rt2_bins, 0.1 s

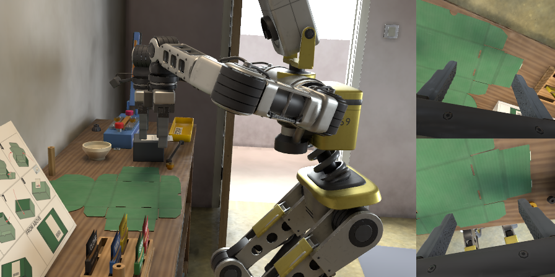R 439 -98 858, 0 0 -100, -9 -100 0, 89. L 406 120 896, 0 0 -100, 3 100 0, 80. Base. Camera 503 1254 1203, -18 -95 -26, -98 17 5

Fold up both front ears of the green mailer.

0 128 128 116 128 128 128 104 140 130 110 128 128 123 132 128 128 128
